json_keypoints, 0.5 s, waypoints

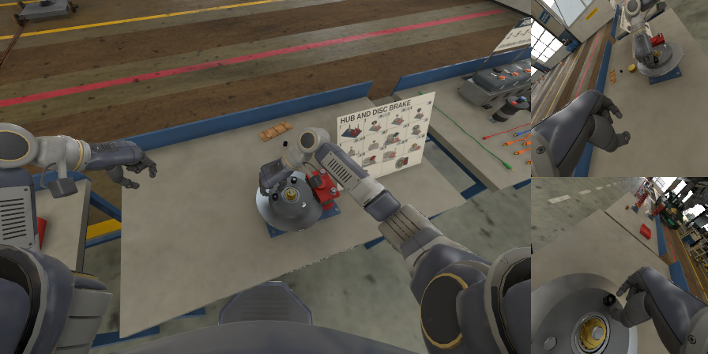R 441 -21 135, 0 -1 -100, -26 97 -1, 11, tips 15 28 124, 15 66 125, 6 43 74, -10 40 66, -21 39 59. L 384 308 310, 0 0 -100, -70 71 0, 16, tips 15 -25 124, 15 -69 125, 6 -43 74, -10 -40 66, -22 -39 59. Base. Head 0 57. Camera 106 2 756, 54 0 -84, 0 -100 0
{"right": {"points": [441.0, -19.9, 254.6, 445.0, -36.0, 134.7, 436.8, -5.6, 134.5], "thumb": [15.1, 28.2, 124.4], "index": [15.0, 66.1, 125.1], "middle": [6.1, 43.2, 74.2], "ring": [-9.8, 40.3, 66.1], "little": [-21.1, 38.9, 59.5]}, "left": {"points": [383.3, 308.7, 429.8, 370.8, 321.3, 309.7, 396.3, 295.5, 309.8], "thumb": [15.1, -24.7, 124.4], "index": [15.1, -69.0, 125.2], "middle": [6.1, -43.0, 74.1], "ring": [-10.0, -40.4, 65.7], "little": [-21.6, -38.8, 59.3]}, "base": [0.0, 0.0, 0.000], "head": [0.002, 0.999]}

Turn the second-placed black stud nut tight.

{"right": {"points": [425.6, -38.2, 255.5, 429.6, -53.3, 135.5, 422.0, -23.8, 135.4], "thumb": [15.1, 28.6, 124.1], "index": [15.4, 64.7, 125.4], "middle": [5.8, 43.4, 73.7], "ring": [-9.9, 40.6, 65.7], "little": [-20.9, 38.9, 59.5]}, "left": {"points": [379.5, 307.7, 431.4, 367.4, 320.1, 311.3, 392.6, 294.7, 311.5], "thumb": [15.4, -24.9, 124.3], "index": [14.9, -69.2, 125.2], "middle": [6.1, -43.0, 73.8], "ring": [-10.0, -40.4, 65.0], "little": [-21.4, -38.9, 59.3]}, "base": [0.0, 0.0, 0.001]}
